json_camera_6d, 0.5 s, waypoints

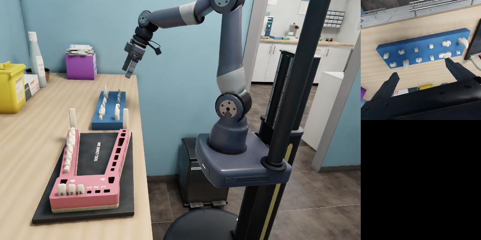R -229 -208 1058, -46 85 26, 30 43 -85, 110. Base. Camera 453, 8 -90 -42
{"arm": {"position": [-0.229, -0.208, 1.058], "rotation": [0.835, 0.315, 0.452, 0.301, 0.427, -0.853], "gripper": 0.110}, "base": [0.000, 0.000, 0.000]}

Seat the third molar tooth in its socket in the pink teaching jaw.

{"arm": {"position": [-0.236, -0.205, 1.058], "rotation": [0.829, 0.324, 0.456, 0.300, 0.431, -0.851], "gripper": 0.110}, "base": [0.000, 0.000, 0.000]}
